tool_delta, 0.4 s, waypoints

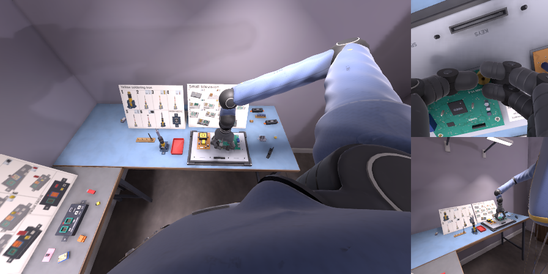R 103 745 451, 0 100 -1, -93 0 38, 3, tips 0 -13 158, 15 10 160, -15 14 159. Base. Head -22 54. Camera 1570, 0 81 58, 100 0 0

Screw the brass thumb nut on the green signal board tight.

R504501502500500585497t500503499i500499499m500498499 B500500500
